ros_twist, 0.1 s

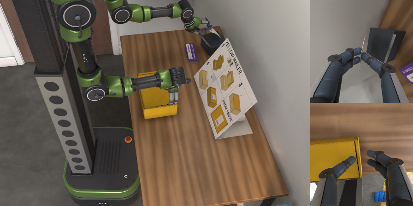R 407 -56 150, 1 -2 -100, 20 -98 2, 25, tips 0 -22 146, 12 20 147, -12 20 147. L 617 426 181, 78 38 -50, -45 -22 -86, 0, tips 0 6 144, 12 -7 146, -12 -8 146. Base. Camera 331 -1105 1445, 0 62 -79, 100 1 0

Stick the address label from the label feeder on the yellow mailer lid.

right_twist: {linear: {x: 0.000, y: 0.000, z: 0.000}, angular: {x: 0.00, y: 0.00, z: 0.00}}
right_gripper: {position: 0.026}
right_thumb: {thumb_x: 0.000, thumb_y: 0.000, thumb_z: 0.000}
right_index: {index_x: 0.000, index_y: 0.000, index_z: 0.000}
right_middle: {middle_x: 0.000, middle_y: 0.000, middle_z: 0.000}
left_twist: {linear: {x: 0.000, y: 0.000, z: 0.000}, angular: {x: 0.00, y: 0.00, z: 0.00}}
left_gripper: {position: 0.000}
left_thumb: {thumb_x: 0.000, thumb_y: 0.000, thumb_z: 0.000}
left_index: {index_x: 0.000, index_y: 0.000, index_z: 0.000}
left_middle: {middle_x: 0.000, middle_y: 0.000, middle_z: 0.000}
cmd_vel: {linear: {x: 0.000, y: 0.000}, angular: {z: 0.00}}
